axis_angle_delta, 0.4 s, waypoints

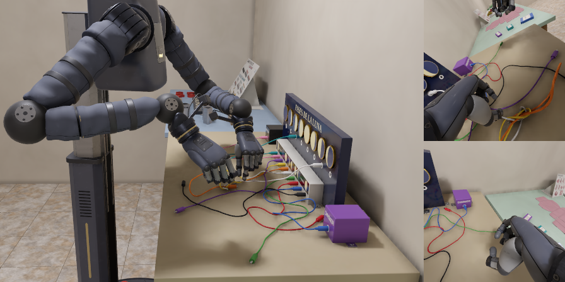R 335 -330 152, 22 26 -94, 77 -64 0, 10, tips 17 29 107, 18 65 107, 7 43 74, -10 40 66, -21 39 59. L 388 -44 60, -8 -11 -99, -42 90 -7, 13, tips 15 -27 124, 15 -66 126, 6 -43 74, -10 -40 66, -21 -39 60. Base. Camera 375 -1306 558, -6 95 -30, 100 8 2

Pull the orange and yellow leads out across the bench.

right position: 0.0 0.0 0.0; gripper: 1.0; thumb: -0.1 0.0 0.0; index: 0.0 0.0 0.0; middle: 0.0 0.0 0.0; ring: 0.0 0.0 0.0; little: 0.0 0.0 -0.1
left position: -0.4 -0.3 0.1; rotation: -0.55 -0.71 -0.44 2.1; gripper: 1.1; thumb: 0.0 -0.1 0.0; index: 0.0 0.1 0.0; middle: 0.0 0.0 0.0; ring: 0.0 0.0 -0.1; little: 0.1 0.0 0.0
base: 0.0 0.0 0.0
